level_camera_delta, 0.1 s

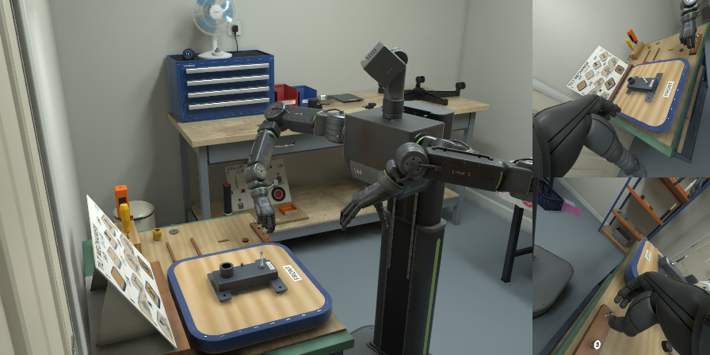R -4 821 1597, 0 100 0, 35 0 -94, 19, tips 13 23 104, 20 55 105, 5 55 105, -8 34 56, -17 33 50. L 235 560 1105, 0 100 0, 99 0 -14, 81, tips 13 10 103, 18 -89 104, 3 -90 105, -11 -90 102, -24 -88 86. Base. Camera 890, 0 36 93, 100 1 0

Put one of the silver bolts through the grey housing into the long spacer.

R498508499500499500501t500500500i500500500m500500500r500501500l500500500 L500500500500500500500 B500500500
